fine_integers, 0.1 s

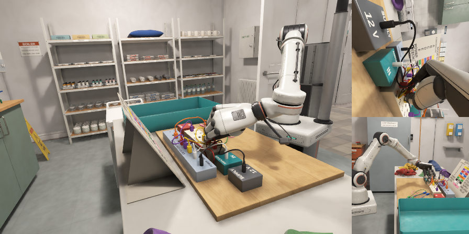R 708 42 87, -5 -76 -65, 96 -23 19, 0, tips 17 53 177, 22 82 179, 9 64 90, -15 61 79, -31 59 72. Base. Camera 1194 536 388, -53 -80 -29, -82 57 -6
70789,4196,8726,19339,14001,-7033,0,1730,5313,17667,2234,8189,17896,931,6363,8957,-1461,6113,7943,-3109,5947,7244,0,0,0

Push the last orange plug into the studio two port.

70448,3868,7271,19329,14019,-7091,38,2623,9313,15908,3035,4222,15995,925,6355,8972,-1497,6165,7898,-3021,5903,7242,-10,-4,0
